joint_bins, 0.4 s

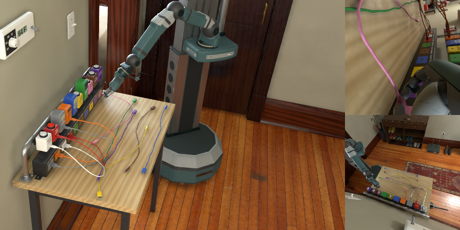R joints 79 56 82 -9 -49, 184 -716 33, -38 -45 -81, 75 -67 3, 5, tips 18 33 106, 19 60 108, 6 45 63. Torso joints 629. Base. Camera 1969 -1476 1216, -69 47 -55, 49 86 11

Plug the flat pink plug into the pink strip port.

129 131 125 126 125 0 128 128 128 128 128 128 128 128 128 128 128 128 128
